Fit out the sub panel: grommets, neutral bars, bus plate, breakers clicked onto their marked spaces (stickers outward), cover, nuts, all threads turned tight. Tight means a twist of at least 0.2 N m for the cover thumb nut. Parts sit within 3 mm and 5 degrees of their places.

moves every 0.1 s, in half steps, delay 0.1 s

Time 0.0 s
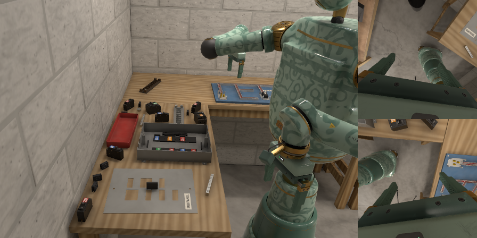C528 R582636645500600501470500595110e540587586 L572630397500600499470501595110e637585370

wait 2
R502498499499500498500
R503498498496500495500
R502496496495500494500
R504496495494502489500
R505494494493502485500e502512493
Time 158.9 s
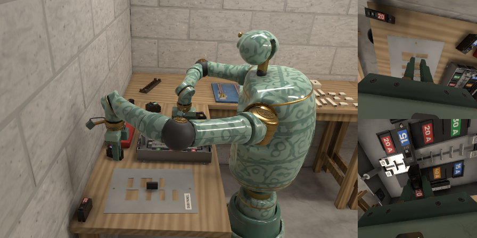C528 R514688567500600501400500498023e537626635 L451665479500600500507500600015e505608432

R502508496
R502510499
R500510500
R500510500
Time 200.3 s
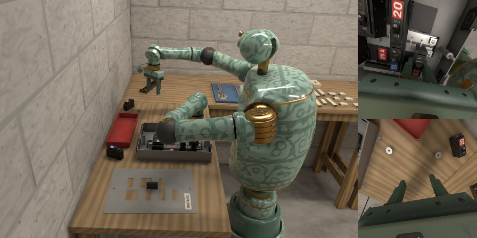C528 R473664634500600500425500566062e545612643 L526691546500600500600500500023e497634480

L500510500
L500514500
L500520500
L499522498
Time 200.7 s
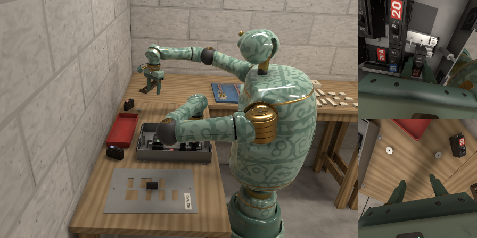C528 R473664634500600500425500566062e545612643 L526692546500600500600500500023e497635480

L500500500500500500500
hold
hold
hold
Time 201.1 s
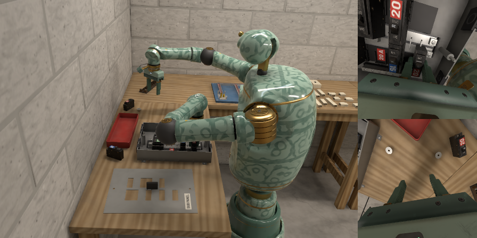C528 R473665634500600500425500566062e545612643 L526692546500600500600500500023e497635481

hold
hold
L499498498
L499496498
hold
hold
hold
L502498499
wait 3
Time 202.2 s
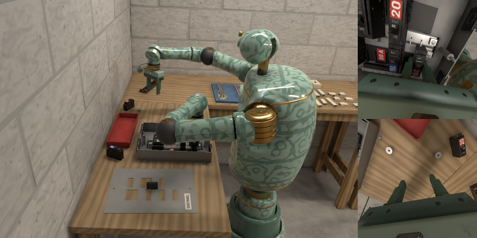C528 R473664635500600500425500566062e545612643 L526692546500600500600500500023e497635480

L500498500500500500513
L499496498
hold
hold
hold
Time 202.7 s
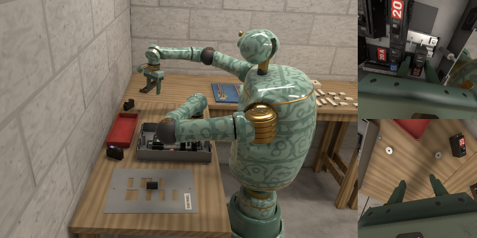C528 R473664634500600500425500566062e545612643 L525691546500600500600500500036e497634480

L502498499
L502488499
L500468500
L500446500500498500500
L497426500
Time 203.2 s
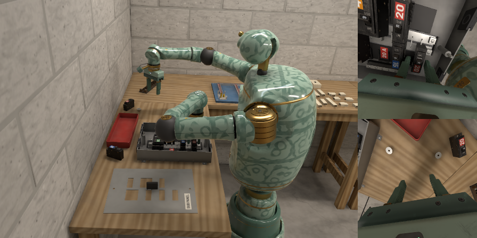C528 R473665634500600500425500566062e545612643 L525687546500600500600500500036e497632480

L485420497500494500500
L461438492500486500500e496456478
L436462489500478500500e497480470
L409484484500470500500
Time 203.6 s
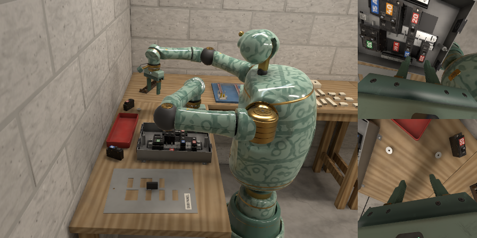C528 R473664634500600500425500566062e545612643 L519672545500600501600500508036e495619478

L393496482500466500500
L384500481500462500500
L384500481501462502500
L383500479500462503500e500506487
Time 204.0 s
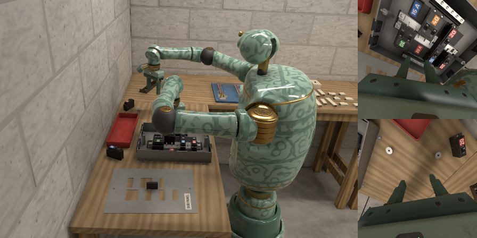C528 R473664634500600500425500566062e545612643 L496671542501600501594499534036e495618470

L381500481500462503500e500508500
L383500482500460503500e500504510
L384498481500460503500
L384498481500462503500
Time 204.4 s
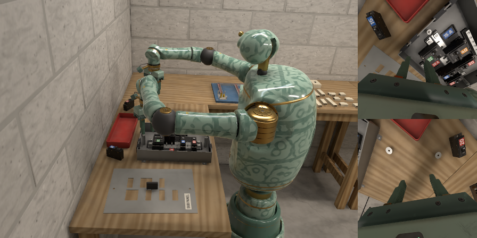C528 R473664634500600500425500566062e545612643 L470671538501600500580499560036e495619470

L391500483501466502500
L408506485500470503500
L431514490500476503500
L459526493500486503500
